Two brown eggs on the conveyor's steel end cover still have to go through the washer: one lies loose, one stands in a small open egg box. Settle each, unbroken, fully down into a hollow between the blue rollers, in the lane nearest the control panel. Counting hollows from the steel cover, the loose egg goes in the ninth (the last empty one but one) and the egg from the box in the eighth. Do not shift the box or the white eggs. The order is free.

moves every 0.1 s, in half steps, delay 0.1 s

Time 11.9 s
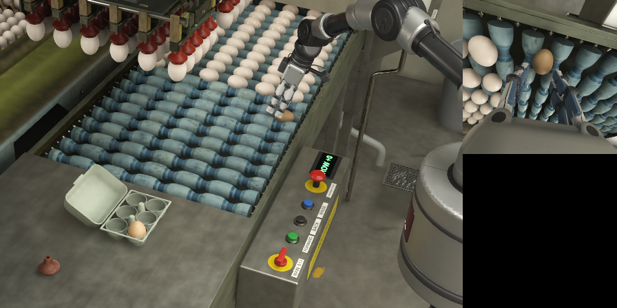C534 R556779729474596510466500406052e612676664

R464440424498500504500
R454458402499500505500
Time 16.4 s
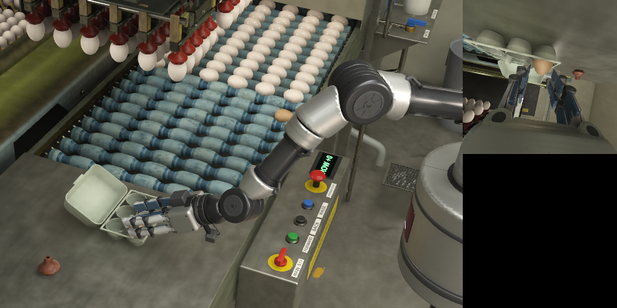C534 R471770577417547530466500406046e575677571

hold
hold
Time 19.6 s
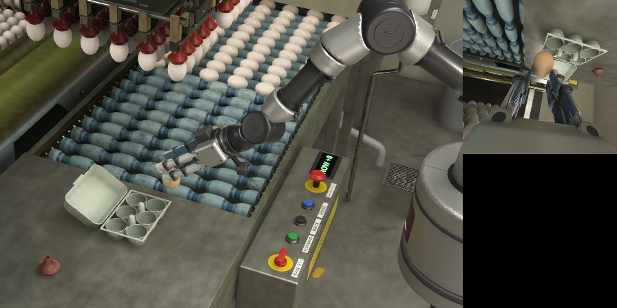C534 R489752610429566524469501405037e587646594

R562516610489500474500
R561520608487500475500
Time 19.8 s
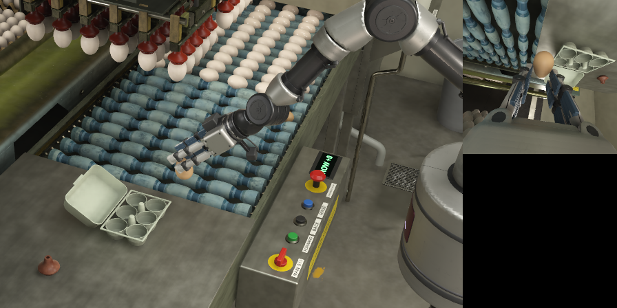C534 R495753621435573521469500405037e589644600

R561522608487498475500
R561524608489498477500
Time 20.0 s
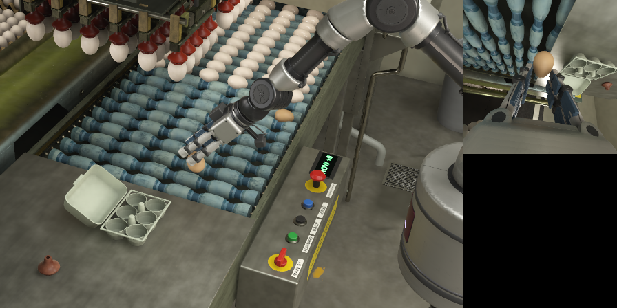C534 R500755631441579518469498405037e591643607

R562524610489498477500
R564526609489500477500
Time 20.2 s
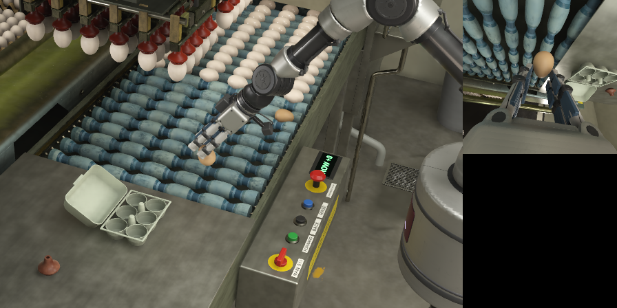C534 R506757641447584514470497405037e593643614

R564524609489500477500
R564524609490500476500
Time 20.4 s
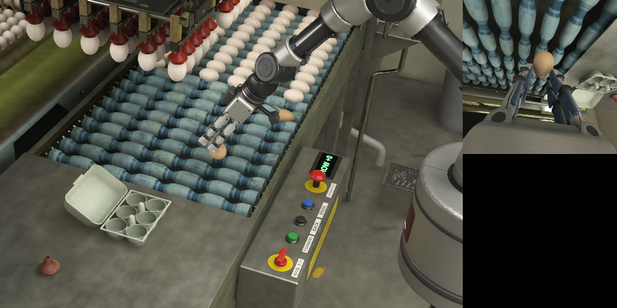C534 R512760652454588510470495405037e594645621

R561522608491498477500
R561522608494498478500
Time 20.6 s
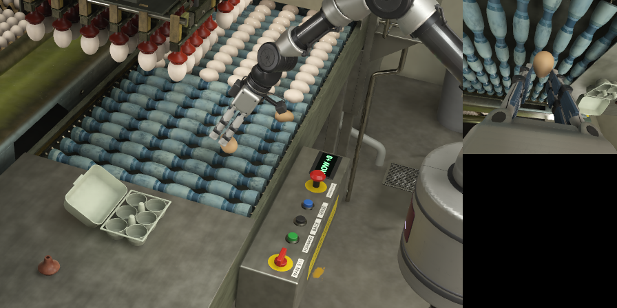C534 R518762662461592507470495405037e596647628

R561524608494500478500
R561522608497500479500
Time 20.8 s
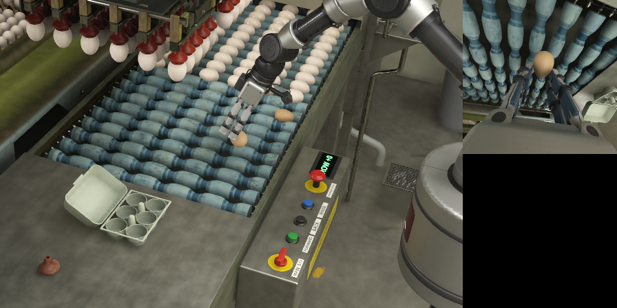C534 R524764673468594505470495405037e597651634

R560522609497502479500
R560522609498502480500
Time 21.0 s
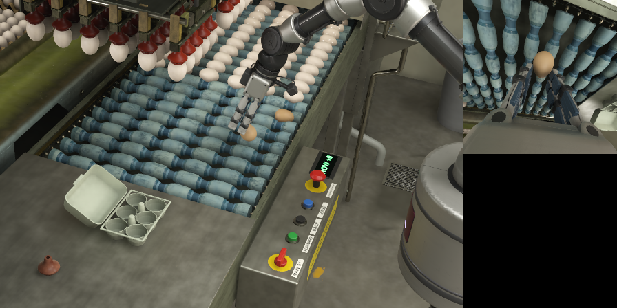C534 R530766683474597504470496405037e598655640

R560524609499502482500
R561524608500504484500
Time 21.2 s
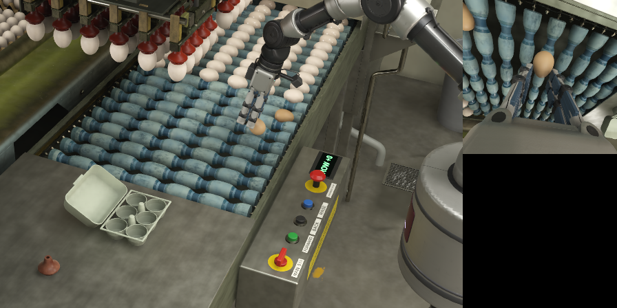C534 R536769694481598503469496405037e599660646

R559526604501504486500
R554536596503504489500
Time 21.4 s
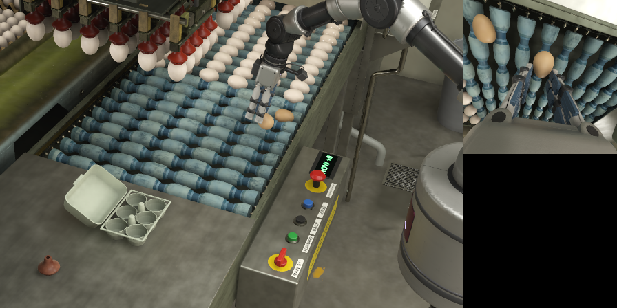C534 R542771704486599503467498406037e601666651

R545546585503502494500
R533548560
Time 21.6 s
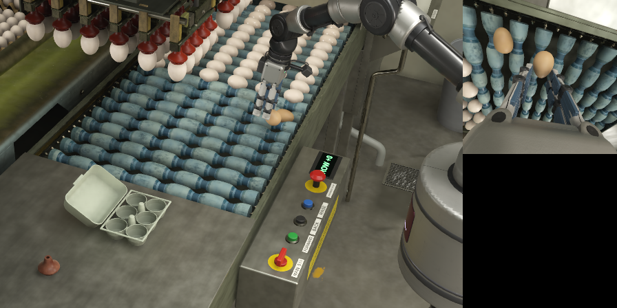C534 R546774711488599503467499406037e602670654

R519542535
R508526514
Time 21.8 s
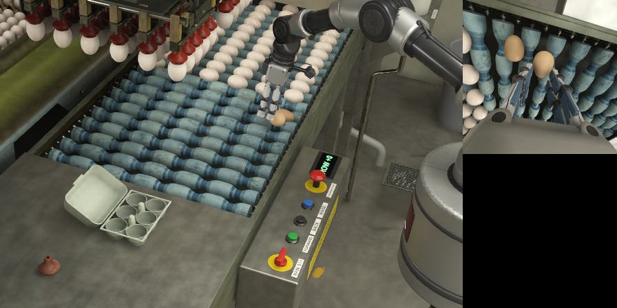C534 R549780717489599504466500406037e603678658

hold
hold
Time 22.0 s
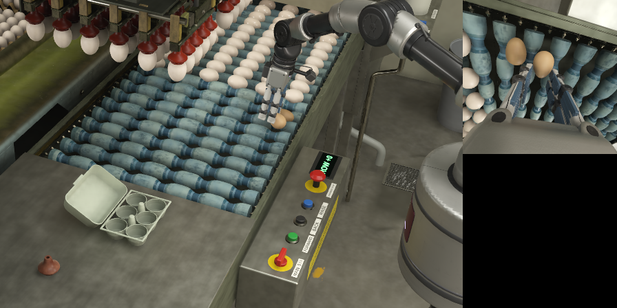C534 R549781717488599504466500406037e603680659

hold
hold
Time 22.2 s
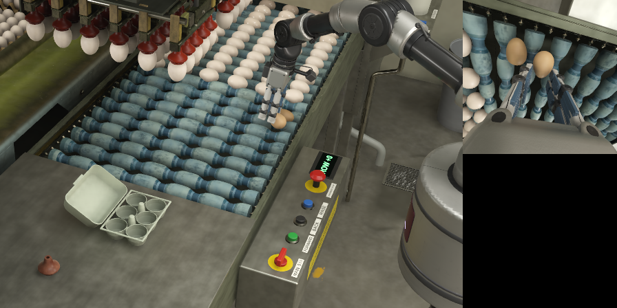C534 R549781717488599504466500406037e603679659

hold
hold
R500512500
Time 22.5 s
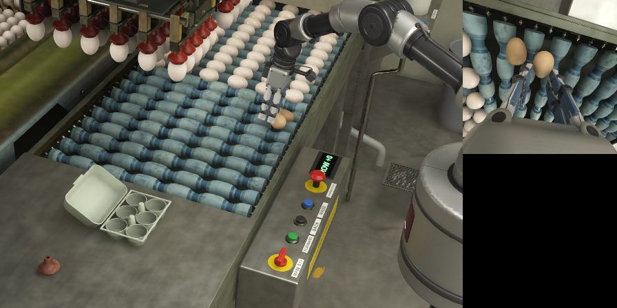C534 R549781717488599504466500406037e603679659

R500522500
R500526500
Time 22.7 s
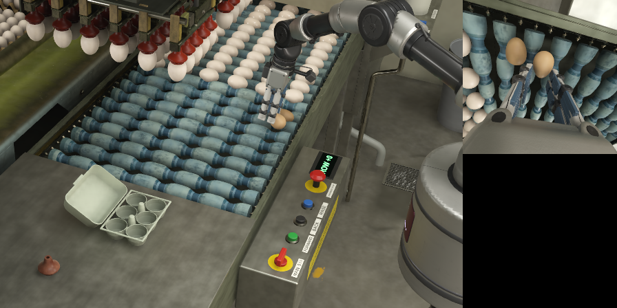C534 R549783717488599504466500406037e603681659

R498516501
hold
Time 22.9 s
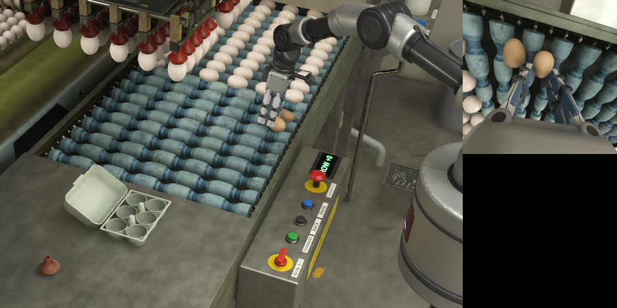C534 R549785717488599504466500406037e603682659

hold
hold
